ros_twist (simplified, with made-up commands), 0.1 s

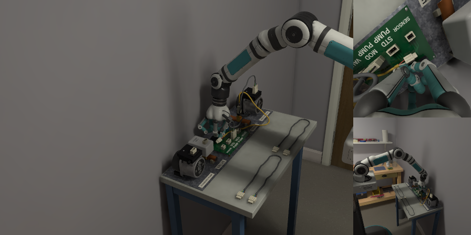R 707 22 34, 0 22 -98, 100 1 0, 39, tips 0 28 100, -6 2 133, 16 22 108, -16 22 108, -16 -6 146. Base. Camera -16 1241 1010, 52 -68 -52, -82 -56 -9

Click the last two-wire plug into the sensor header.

twist: {linear: {x: 0.002, y: 0.058, z: -0.001}, angular: {x: 0.07, y: 0.01, z: 0.00}}
gripper: {position: 0.039}
thumb: {thumb_x: 0.000, thumb_y: 0.000, thumb_z: 0.000}
index: {index_x: 0.000, index_y: 0.000, index_z: 0.000}
middle: {middle_x: 0.000, middle_y: 0.000, middle_z: 0.000}
ring: {ring_x: 0.000, ring_y: 0.000, ring_z: 0.000}
little: {little_x: 0.000, little_y: 0.000, little_z: 0.000}
cmd_vel: {linear: {x: 0.000, y: 0.000}, angular: {z: 0.00}}
